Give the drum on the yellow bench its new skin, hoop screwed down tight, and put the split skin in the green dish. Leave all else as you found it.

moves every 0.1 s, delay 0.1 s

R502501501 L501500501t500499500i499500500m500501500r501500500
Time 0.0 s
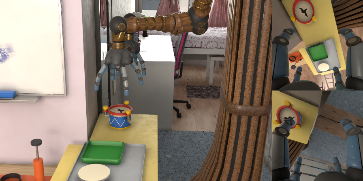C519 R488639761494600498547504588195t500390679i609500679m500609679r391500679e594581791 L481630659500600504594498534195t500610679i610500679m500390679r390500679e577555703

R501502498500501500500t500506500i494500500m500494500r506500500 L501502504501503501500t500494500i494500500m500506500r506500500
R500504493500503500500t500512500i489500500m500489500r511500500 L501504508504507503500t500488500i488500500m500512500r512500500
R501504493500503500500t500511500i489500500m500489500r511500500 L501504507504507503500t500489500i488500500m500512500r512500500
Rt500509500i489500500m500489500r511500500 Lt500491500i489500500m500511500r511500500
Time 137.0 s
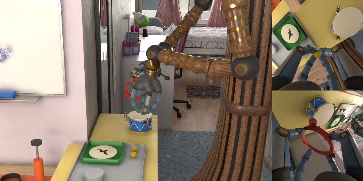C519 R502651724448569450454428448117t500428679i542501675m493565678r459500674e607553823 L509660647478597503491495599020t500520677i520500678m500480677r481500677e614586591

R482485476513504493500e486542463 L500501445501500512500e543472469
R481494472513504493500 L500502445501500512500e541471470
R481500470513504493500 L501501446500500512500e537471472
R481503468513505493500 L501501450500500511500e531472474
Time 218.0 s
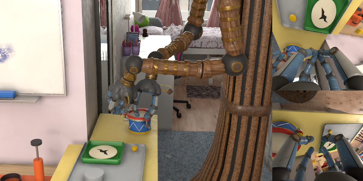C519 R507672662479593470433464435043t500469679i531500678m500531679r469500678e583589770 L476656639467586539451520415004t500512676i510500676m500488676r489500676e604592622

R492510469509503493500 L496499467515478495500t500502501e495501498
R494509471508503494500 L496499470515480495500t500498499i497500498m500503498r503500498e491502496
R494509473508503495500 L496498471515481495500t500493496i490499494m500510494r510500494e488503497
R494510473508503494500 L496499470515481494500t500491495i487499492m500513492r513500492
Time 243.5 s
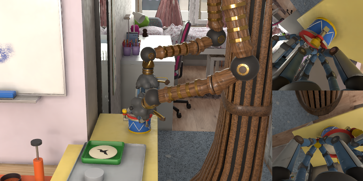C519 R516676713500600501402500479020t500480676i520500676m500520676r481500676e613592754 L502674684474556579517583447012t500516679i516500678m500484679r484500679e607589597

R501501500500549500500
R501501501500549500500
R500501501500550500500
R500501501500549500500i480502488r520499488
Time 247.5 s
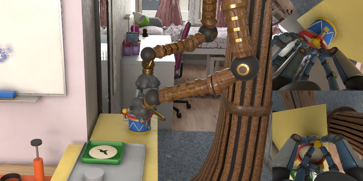C519 R516676713500600500571500430039t500470679i529500679m500529679r470500679e601588775 L502675684474556578517583447012t500515679i516500678m500484679r484500679e607589597

R501501501500446500500t500510500i490500500m500490500r510500500e475496514
R501501501499458500500t500505498i493500497m500493497r507500497 Lt500505502
R500501501499480500500t500502500i499500500m500498500r502500500
Rt500501500i500499500m500499500r501500500
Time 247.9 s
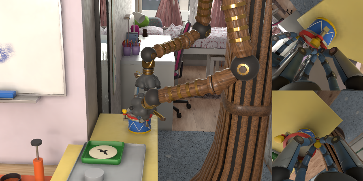C519 R516676713500600500600500491025t500478678i522500678m500522678r478500678e595585783 L502675684474556578517583446012t500515679i516500678m500484679r484500679e607589597

Rt500508497i490500496m500489496r510500496 Lt500505502
Rt500514492i479500489m500479489r520500489
Rt500518490i475500486m500475485r524500486
R501501501500513500500
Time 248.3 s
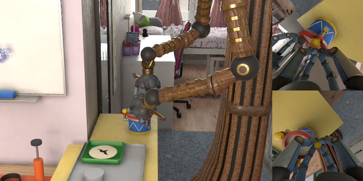C519 R516676713500600500600500492020t500480678i520500677m500520678r480500677e595585783 L502675684474556579517583447012t500516679i516500678m500484679r484500679e607589597

R501501501500535500500t500516491
R501500501500550500500
R501500501500554500500 Lt500505502
R501501501500554500500
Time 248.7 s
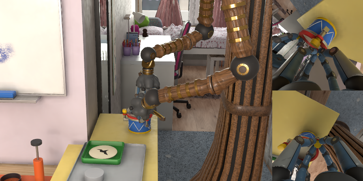C519 R516676713500600500580500440020t500481678i520500677m500520678r481500677e603588774 L502674684474556579517583447012t500516679i516500678m500484679r484500679e607589597

R500501501500553500500e505508473
R500501501500552500500
R501501501500552500500
R501501500500552500500
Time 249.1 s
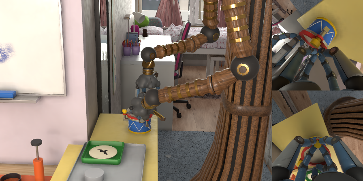C519 R516676713500600500512500401020t500481678i520500677m500520678r481500677e608590766 L502675684474556579517583447012t500516679i516500678m500484679r484500679e607589597

R501501501500552500500
R501500501500552500500e498505480
R500501501500552500500
R500501501500551500500
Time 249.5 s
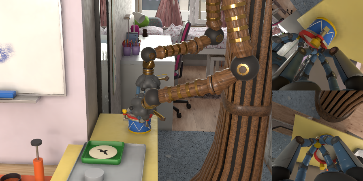C519 R516676713500600501437500422020t500481678i520500677m500520678r481500677e611591759 L502674684474556579517583447012t500516679i516500678m500484679r484500679e607589597

R501501500500550500500
R501501500500550500500
R501501500499550500500e496503486
R500501501499549500500
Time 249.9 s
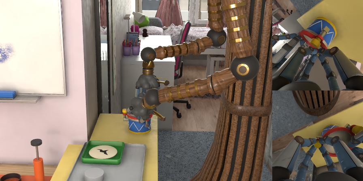C519 R516676713500600501401500489020t500481678i520500677m500520678r481500677e613592754 L502674684474556579517583447012t500516679i516500678m500484679r484500679e607589597

R500501501500549500500
R501501501500550500500
R501501500500550500500
R501501500500549500500
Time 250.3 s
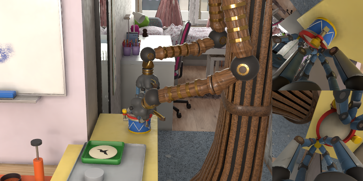C519 R516676713501600500420500560020t500481678i520500677m500520678r481500677e615592748 L502674684474556579517583447012t500516679i516500678m500484679r484500679e607589597

R501501501500549500500
R501501501499549500500e497501491
R501501501499549500500
R501501501500550500500 Lt500504502
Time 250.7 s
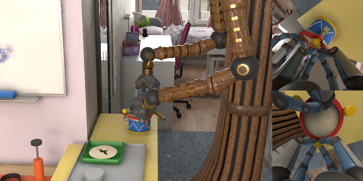C519 R516676713501600499483501599020t500481678i520500677m500520678r481500677e616592744 L502674684474556579517583447012t500516679i516500678m500484679r484500679e607589597

R501501501500550500500
R501500501500549500500
R501501501500549500500
R500501501500535500500i477502486m498476485r521497487
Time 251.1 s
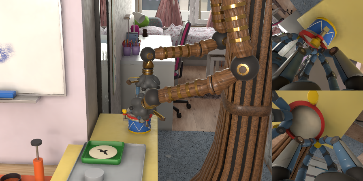C519 R516676713500600499555500583020t500481678i520498678m502520678r481502677e617592739 L502675684474556579517583447012t500516679i516500678m500484679r484500679e607589597

R500500501500514500500
R501501501500503500500t500515491i476506485m494477485r520494487
hold
hold
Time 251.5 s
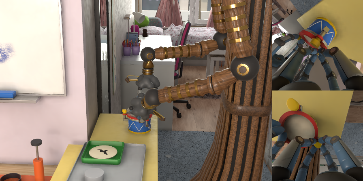C519 R516677713500600499572500569019t500481678i520497678m504520677r482503677e618592738 L501674684474556579517583447012t500516679i516500678m500484679r484500679e607589597

R495500504i476507486m493477486r520493488 L496502504
R489500508 L490502508
R483501511 L484502512
R479501513i476508485r520492487 L480502514
